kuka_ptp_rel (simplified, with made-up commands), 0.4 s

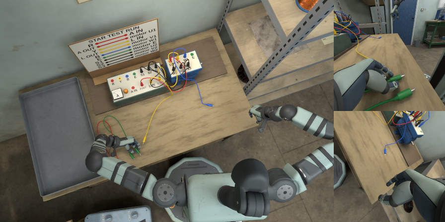R joints 120 63 50 127 56 5 -62, 383 -254 971, -28 -16 -94, 80 50 -33, 17, tips 13 18 105, 13 60 106, 5 36 62, -8 34 55. L joints 88 64 16 76 -18 -63 -83, 279 363 832, -55 -43 -71, -61 79 0, 7, tips 13 -26 104, 13 -54 105, 5 -37 61, -9 -34 55. Torso joints 814. Base. Camera 135 201 2268, 24 -1 -97, -6 -100 0

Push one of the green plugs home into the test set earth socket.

R: PTP_REL {A1 -0.03, A2 -0.11, A3 0.02, A4 -0.06, A5 -0.01, A6 -0.03, A7 0.06}
R: GRIP(17.2)
L: PTP_REL {A1 -1.00, A2 -0.16, A3 0.81, A4 -0.58, A5 -0.25, A6 -0.12, A7 0.20}
L: GRIP(13.8)
L: SET_thumb({thumb_x -1.0, thumb_y 1.3, thumb_z -0.3})
